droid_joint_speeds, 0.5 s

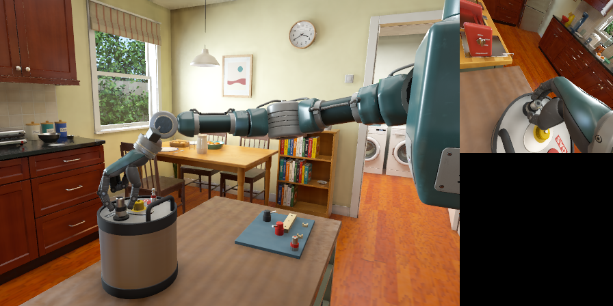R joints 76 17 -79 59 82 -51 2, 695 45 1045, -9 11 -99, 78 63 0, 27, tips 15 26 124, 24 68 126, 6 68 126, -10 41 60, -22 40 54. Torso joints 827. Base. Camera 147 521 1310, 46 -87 -19, -88 -47 2

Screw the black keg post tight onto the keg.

[-0.01, -0.25, 0.26, -0.61, 0.47, -0.39, -1.27, 0.94, 0.000, 0.011, 0.000, 0.000, -0.010, 0.000, 0.000, -0.013, -0.002, 0.000, -0.002, 0.009, -0.002, 0.001, 0.008, 0.000, 0.000, 0.000, 0.000]
